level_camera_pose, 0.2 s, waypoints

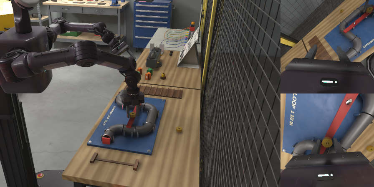R -22 741 1213, 1 100 0, 94 -1 33, 42. L -53 580 1593, 68 64 -35, -70 42 -58, 67. Base. Camera 818, 1 45 89, 100 -2 0
R495685553501600500594499533042 L487645648568564465430542442067 B500500500

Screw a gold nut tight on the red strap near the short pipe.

R495685553501600500583499556000 L487645648567565465430542442067
